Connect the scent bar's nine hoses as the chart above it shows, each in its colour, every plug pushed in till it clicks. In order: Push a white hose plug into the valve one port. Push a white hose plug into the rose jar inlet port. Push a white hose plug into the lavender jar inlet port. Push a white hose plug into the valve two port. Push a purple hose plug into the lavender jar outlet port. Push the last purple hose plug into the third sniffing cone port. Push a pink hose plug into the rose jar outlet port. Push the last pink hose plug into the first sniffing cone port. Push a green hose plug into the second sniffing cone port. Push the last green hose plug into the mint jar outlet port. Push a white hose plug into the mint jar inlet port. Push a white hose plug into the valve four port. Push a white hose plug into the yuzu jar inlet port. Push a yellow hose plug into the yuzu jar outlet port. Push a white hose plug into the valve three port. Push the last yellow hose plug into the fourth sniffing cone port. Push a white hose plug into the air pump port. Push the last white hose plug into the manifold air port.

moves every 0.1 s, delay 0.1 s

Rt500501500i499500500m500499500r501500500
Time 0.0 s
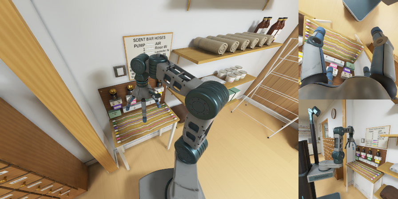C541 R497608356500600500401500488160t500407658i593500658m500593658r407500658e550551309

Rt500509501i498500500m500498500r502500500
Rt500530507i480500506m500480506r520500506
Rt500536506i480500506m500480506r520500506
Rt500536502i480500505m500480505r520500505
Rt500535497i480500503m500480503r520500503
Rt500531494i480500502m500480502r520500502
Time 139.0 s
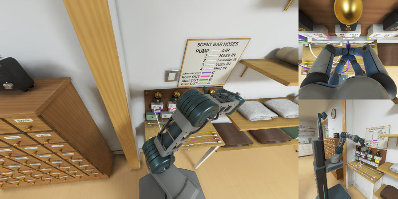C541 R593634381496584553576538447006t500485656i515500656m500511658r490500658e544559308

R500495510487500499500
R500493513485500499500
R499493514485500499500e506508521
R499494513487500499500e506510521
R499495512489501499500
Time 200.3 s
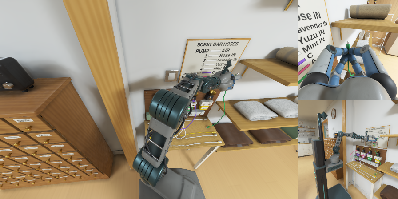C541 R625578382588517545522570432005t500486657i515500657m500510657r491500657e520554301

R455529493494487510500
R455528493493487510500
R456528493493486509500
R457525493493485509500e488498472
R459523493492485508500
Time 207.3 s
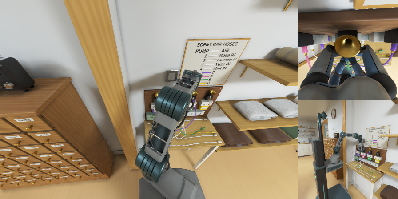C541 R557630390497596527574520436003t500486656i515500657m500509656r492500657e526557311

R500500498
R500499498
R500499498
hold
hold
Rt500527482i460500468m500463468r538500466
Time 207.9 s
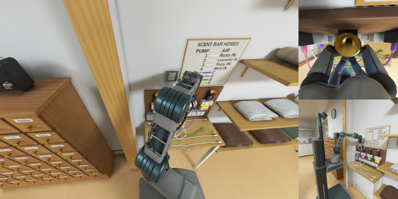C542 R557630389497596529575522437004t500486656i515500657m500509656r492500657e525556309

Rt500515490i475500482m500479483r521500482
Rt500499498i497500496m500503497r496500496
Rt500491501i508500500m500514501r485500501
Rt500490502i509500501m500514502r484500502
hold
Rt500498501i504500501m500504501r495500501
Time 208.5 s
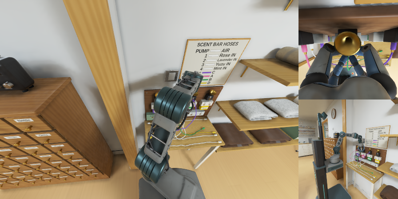C541 R557629389497595530575522437021t500479657i520500656m500519656r481500656e525556309

Ri501500500r500500501
R500500499r501500500
R500499498
R501496495
R501493489
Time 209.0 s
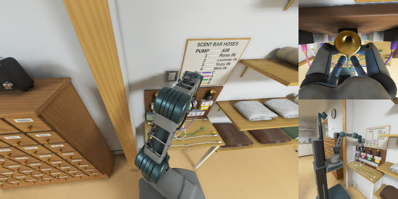C541 R557629388497595530575522437027t500477658i523500657m500523657r477500658e525556308

R502490481
R503487474500501500500
R507484469501503500500
R512482465502506500500
R518483465503510499500
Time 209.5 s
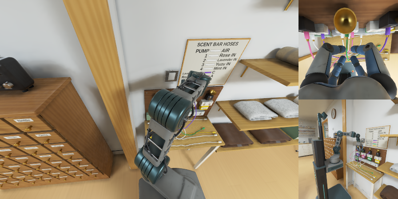C541 R560623376498595531573523435027t500477658i523500657m500523657r477500658e521553300

R525485468505514499500
R532490476505517499500e495499487
R538496486504518499500
R542504496502519499500
R547511505501520499500
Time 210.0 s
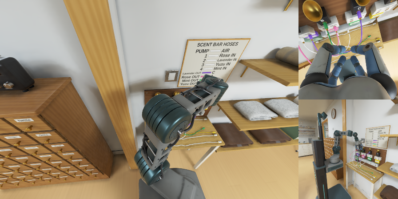C541 R576617364509592538553528420027t500477658i523500657m500523657r477500658e517552292

R550514510501520499500
R551515511501520499500
R551515513501520499500
R551515514501520498500
R549517514500519498500
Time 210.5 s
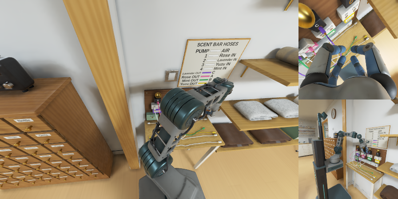C541 R603625368523591533521529406027t500477658i523500657m500523657r477500658e530554302

R543521513500518499500
R533527511500515499500
R522533508500512499500e518517517
R511539506500509500500e514516514
R503544504499507501500
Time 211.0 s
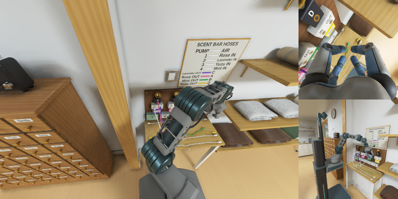C541 R621639374531592525494528404027t500477658i523500657m500523657r477500658e544561315

R500547504499506501500
R499548503499506501500
R498547502499506501500
R499547502498506502500
R499547503499506502500
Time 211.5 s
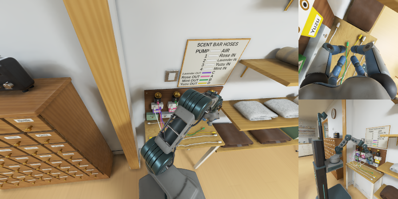C541 R621664375531593519482526405027t500477658i523500657m500523657r477500658e550569322

R500547503499506501500
R499544502499505501500e512525513
R499540502499504502500
R499532501500504501500
R500521501500503500500
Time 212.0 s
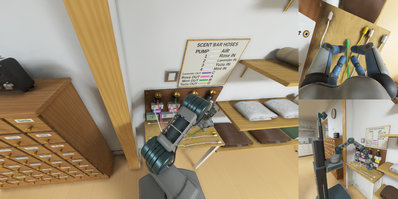C541 R621687376529595514472523407027t500477658i523500657m500523657r477500658e557581330

R499511501
hold
R500501500
hold
R500500500
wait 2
R501501501499501501500
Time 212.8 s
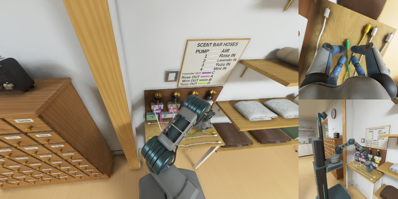C541 R621691376530594514471523407027t500477658i523500657m500523657r477500658e559584332

R502503501498501502500
R503507503497501503500
R504509504497501504500
R504510504496502505500
R504510503496502506500
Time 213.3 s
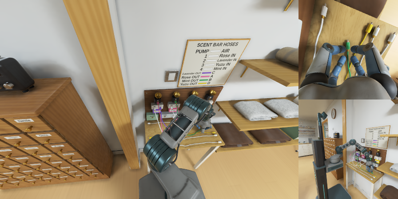C542 R622694377525596509468517407027t500477658i523500657m500523657r477500658e562586335

R503509502497501505500
R503508501498500503500
R501505501499500502500
R501504501
hold
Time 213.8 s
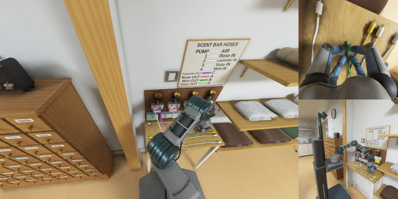C541 R623698378518598504465510407027t500477658i523500657m500523657r478500657e567590339

hold
hold
Rt500506499i496500500m500496500r503500501
hold
Rt500505500m500496500r503500501
Rt500504500i496500500m500496500r503500501
